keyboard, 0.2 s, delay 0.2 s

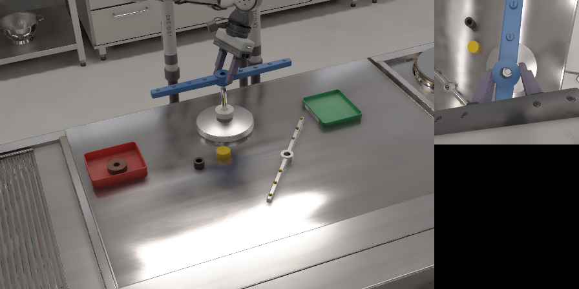R -25 982 1633, -33 90 -27, -63 0 77, 42. Camera 1152, -3 60 80, 100 4 0

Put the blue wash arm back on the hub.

> f17 x13
